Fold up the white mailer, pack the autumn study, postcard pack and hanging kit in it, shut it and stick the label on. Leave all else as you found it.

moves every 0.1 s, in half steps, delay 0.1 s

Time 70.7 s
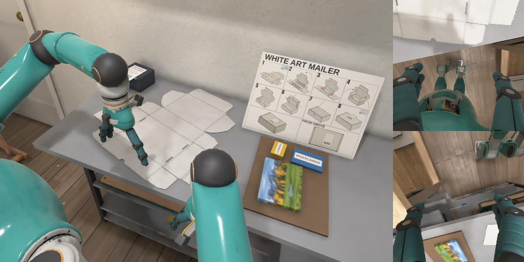C542 R511644319499600500420499560126t500425646i512574647m488574647e512607247 L459636377500600499580499439126t500575645i512426647m488426647e404590427

hold
R500496500 L500496500
R500488500e507502503 L500488500e504498502
R500476500e509496504 L498476499e506492501
R500466500e509484504 L501466498e503482499
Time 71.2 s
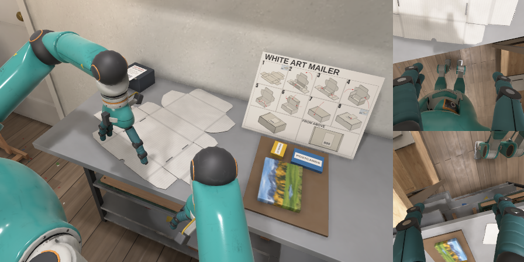C542 R511642318500600500420499560126t500425646i512574647m488574647e513608247 L459633377500600499580499439126t500575645i512426647m488426647e404590427

R498458499500500500500e508478506 L500458500e502474496
R500446500e509474509 L498446499501500498500e501466494
R500452500e506470505 L498452499e501466494
R499458502501500498500e502464501 L500456500e499464493
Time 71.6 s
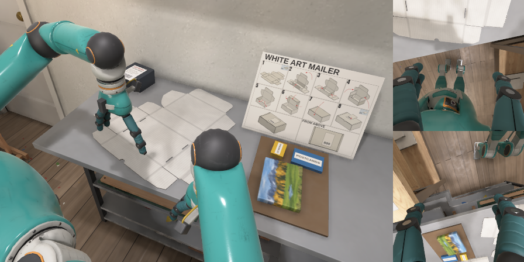C542 R511631318500600501420499560126t500425646i512574647m488574647e515601249 L459622377501600500580499439126t500575645i512426647m488426647e404583426

R500460500e500464500 L500460500e499462493
R500460500e500464500 L500458500502500501500e497462492
R500462500e497462496 L501462498e497462492
R498466499e497462496 L499466497501500498500e496464494
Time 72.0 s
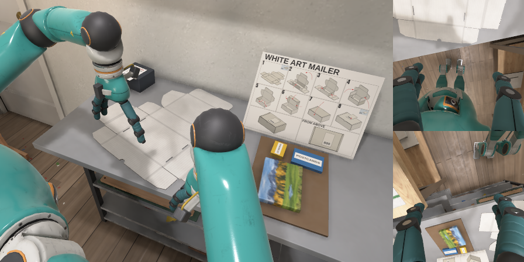C542 R511622318500600501420500560126t500425646i512574647m488574647e515593249 L459613377501600501580500439126t500575645i512426647m488426647e404574424

R498460499e497460496 L498460499e492462494
R500462500502500501500e495460496 L500462500e493462492
R500464500e494460493 L500464500e493462490
R500462500501500498500e494456495 L500462500e492462489
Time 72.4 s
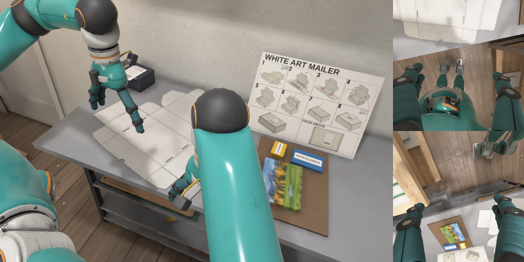C542 R511613318500600502420499560126t500425646i512574647m488574647e514584248 L459604377502600501580499439126t500575645i512426647m488426647e402566422

R498468499e494458495 L498468499e492464489
R498468499e493458492 L498468499e492464489
R500466500e491454491 L500466500e491462487
R501468498e491452491 L500468500e489464486
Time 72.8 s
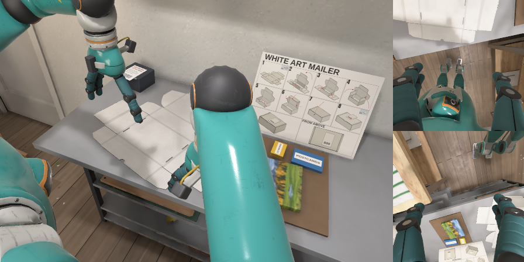C542 R511607318501600502420500560126t500425646i512574647m488574647e513577247 L459598377502600501580499439126t500575645i512426647m488426647e400560421

R500466500e487444490 L500466500e486462482
R500462500e481432489 L500462500e484458477
R500470500e476426489 L499470502e482464476
R502482501499500502500e471422491 L501482503499500502500e481472474
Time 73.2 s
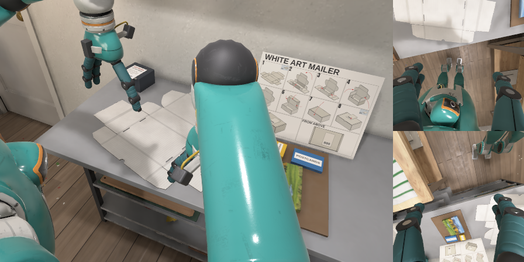C542 R511599318501600502420500560126t500425646i512574647m488574647e510564245 L459590377502600501580499439126t500575645i512426647m488426647e397551417

R503494504496500503500e479442497 L505496504e491488482
R503504504e492476503 L505508504497500501500
hold
hold
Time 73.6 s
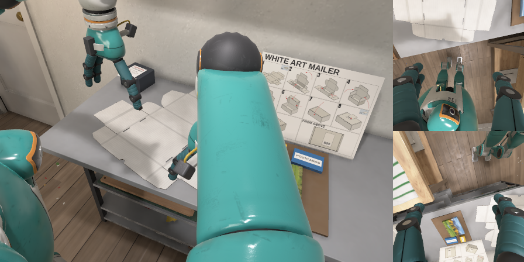C542 R511599319499600499420500560126t500425646i512574647m488574647e506552245 L459590378500600499580499439126t500575645i512426647m488426647e395549413

hold
R499496497
B500499502
B499494508
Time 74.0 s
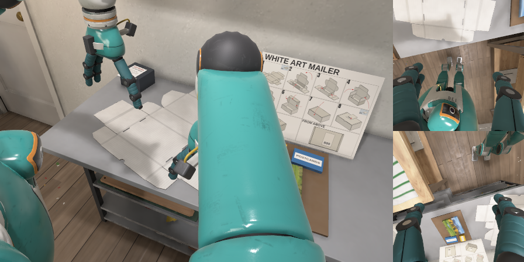C542 R511598319500600500420500560126t500425646i512574647m488574647e506552245 L459589377501600499580499440126t500575645i512426647m488426647e395548413

B498487519
B497479529
B497473537
L504498497 B497469542
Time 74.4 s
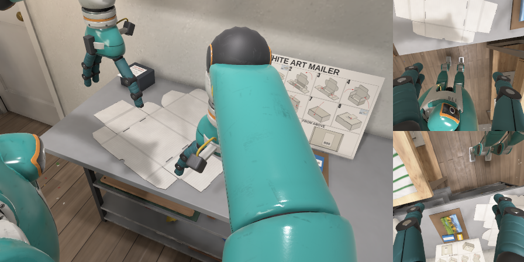C542 R516598322500600500416500555126t500425646i512574647m488574647e513552247 L460589377501600499583499445126t500575645i512426647m488426647e394548410

B496468544
B496470543
B497473539
B498477532
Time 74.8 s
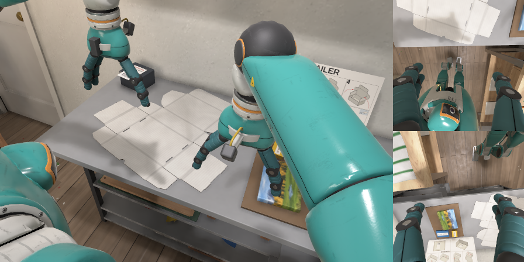C542 R524598329500600500410500543126t500425646i512574647m488574647e531552255 L461589376501600500590499456126t500575645i512426647m488426647e391548400

B498484523
B499492513
hold
hold
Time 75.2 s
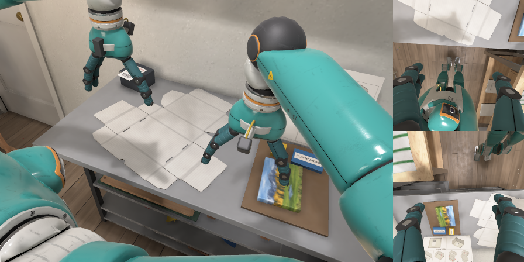C542 R528598333499600500407499538126t500425646i512574647m488574647e541552260 L462589376501600500593499462126t500575645i512426647m488426647e391548395

hold
hold
hold
hold
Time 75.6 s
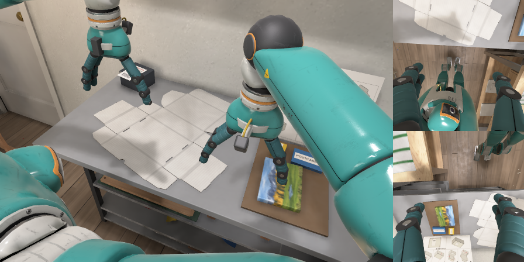C542 R527598333500600500407500538126t500425646i512574647m488574647e541552260 L462589376501600500592499462126t500575645i512426647m488426647e390548395

hold
hold
R502500501 L500500500
R508502502502500501500
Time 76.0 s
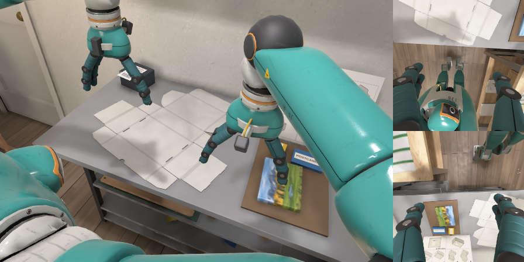C542 R527598333500600500407500538126t500425646i512574647m488574647e541552260 L462589377501600500592499462126t500575645i512426647m488426647e390548395

R514502502504500500500
R521502503506502501500
R529504505507502499500
R535506505509500500500
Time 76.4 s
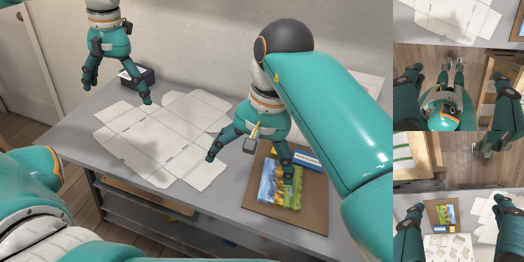C542 R532599334499600504408498539126t500425646i512574647m488574647e541555258 L462589377501600500592499462126t500575645i512426647m488426647e390548395

R541508506511500501500
R546512506513500501500e510532483
R550518510513500500500e513542486
R553522514513498500500e514546493
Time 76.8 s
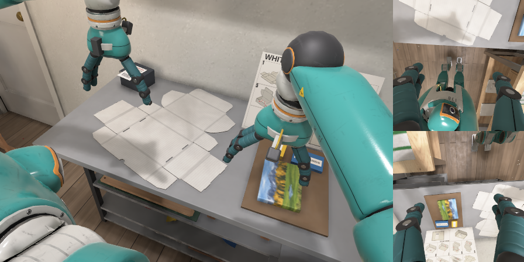C542 R542601336499599513408494538126t500425646i512574647m488574647e543562255 L462589376501600500592499462126t500575645i512426647m488426647e390548395

R552528516513498500500e512546497
R551534519513496500500e513552500
R550542525512492499500e516556508
R547548533512490499500e517558517
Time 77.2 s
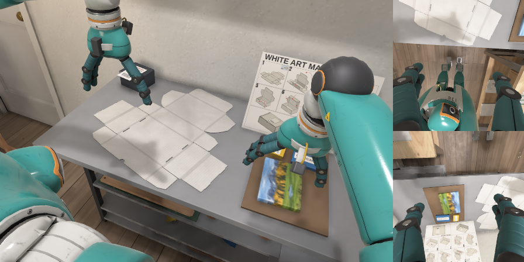C542 R552607340498598522407490535126t500425646i512574647m488574647e545569255 L462589376501600500592499462126t500575645i512426647m488426647e391548395

R541552541512488499500e515558525 Le502502501
R532558550509484495500e514562535
R523554559510480493500e512554545
R513564568505478494500e510552553
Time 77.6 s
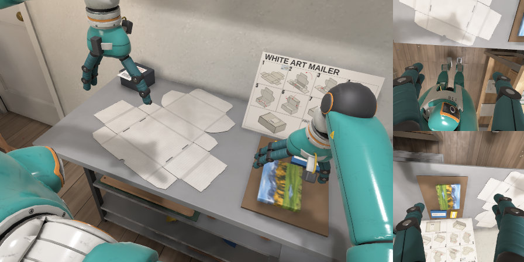C542 R560619350497596529403489524126t500425646i512574647m488574647e548582261 L462589376501600500592499462126t500575645i512426647m488426647e391548395

R503560574504476491500e508548563
R495558582503472488500e505540569
R485552588504468486500e503530574
R477546591503466484500e499522579
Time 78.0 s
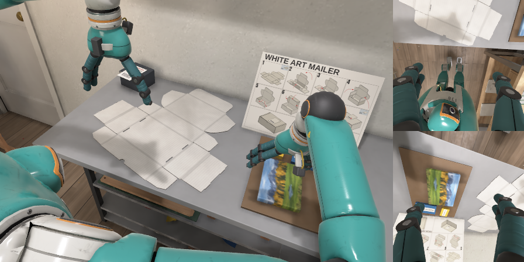C542 R561632367497595531400496504126t500425646i512574647m488574647e550593275 L462589377501600500592499462126t500575645i512426647m488426647e391548395

R472538593500464480500e494514583
R468528593499464478500e492506584
R462524591499464478500e488500583
R462512586500464476500e483494578
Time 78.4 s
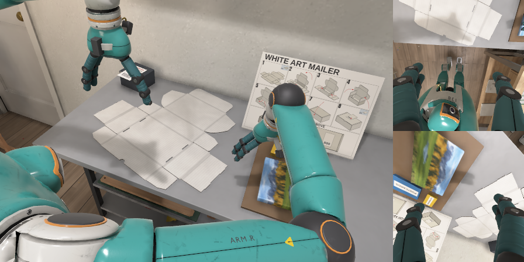C542 R554641387502595530403510476126t500425646i512574647m488574647e549596294 L462589377501600500592499462126t500575645i512426647m488426647e391548395

R465500581499466473500e481486573
R465500574497468472500e480484570
R467496571500468471500e479482565
R472486564499470473500e479476554
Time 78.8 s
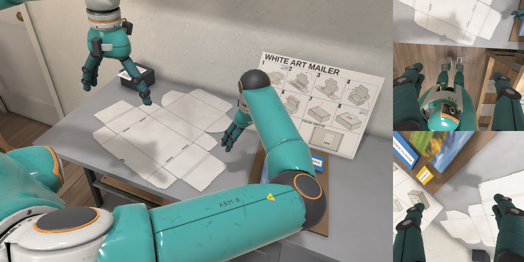C542 R546641407515594531419530450126t500425646i512574647m488574647e543593314 L462589377501600500592499462126t500575645i512426647m488426647e391549395

R475484554498474475500e479476550
R476488546499478478500e481480542
R483482541501482478500e482480534
R487484532500484482500e485482528
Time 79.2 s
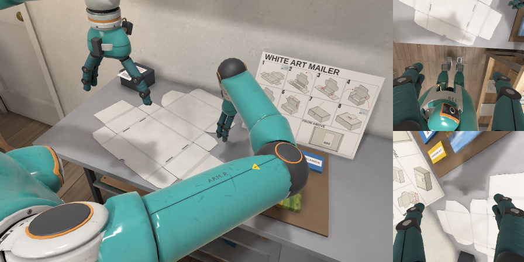C542 R541638416524591534434541438126t500425646i512574647m488574647e540589322 L462589377501600500592499462126t500575645i512426647m488426647e391549395

R489492524500488487500e488488521
R492492516500492491500e493490515
R496492509500496496500
hold
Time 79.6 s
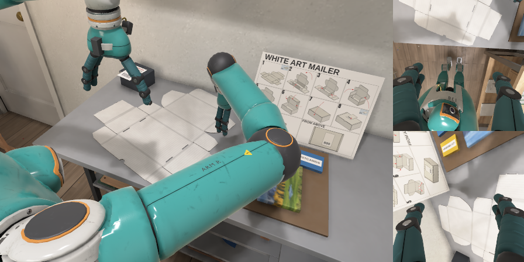C542 R539636421530588536443547432126t500425646i512574647m488574647e537586327 L462589377501600500592499462126t500575645i512426647m488426647e391548395

hold
hold
hold
R500508500t500505500i500495500m500495500 L498518543502488492500t500495500i500505500m500505500
R498516499t500512500i500488500m500488500 L495536586503476484500t500488500i500512500m500512500
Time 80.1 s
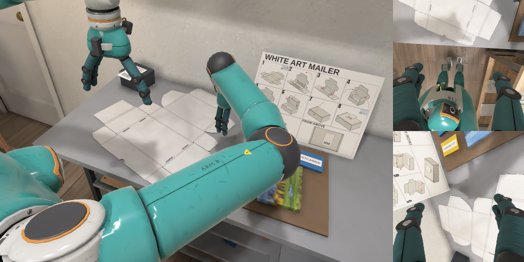C542 R540636421530588536443547432126t500425646i512574647m488574647e537585327 L462589376501600500592499462126t500575645i512426647m488426647e391548395

R497520501 L492544602504472482500t500488500i500512500m500512500
R499516502t500505501i500499500m500499500 L492542602505472480500t500495501i500501500m500501500
R500516500t500511502i500493502m500493502 L491542600505472480500t500489502i500508502m500508502
R501518498t500500499i500498500m500498500 L491542600505472480500t500501500i500502500m500502500
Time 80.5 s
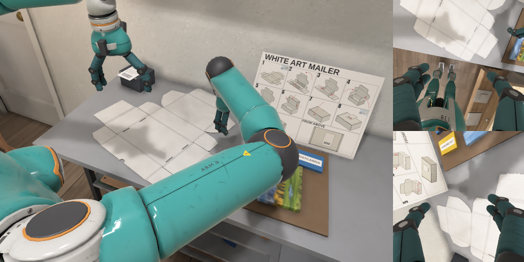C542 R539639422530588536443547432110t500436646i512563647m488563647e537587327 L461598397514599504597487480109t500564646i512437647m488437647e380556401

R500518500i500497499m500497499 L490542601507470481500t500500498i500503499m500503499
R501518503t500497499i500502499m500502499 L488542601507472481500t500503499i500498499m500498499
R501518503t500512501i500493501m500493501 L487542600505472480500t500487501i500509501m500509501
R502518501t500501500i500499500m500500499 L488542598505472480500t500499500i500500499m500500499
